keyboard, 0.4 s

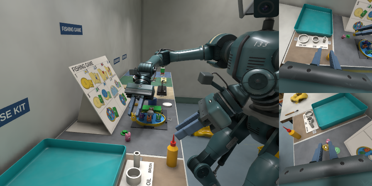R -17 279 634, -23 67 -70, -95 0 31, 19. L 112 236 424, -71 68 18, 25 0 97, 26. Base. Camera 374, 0 30 95, 100 -1 0

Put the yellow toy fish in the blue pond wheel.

R> d21 w100 x9
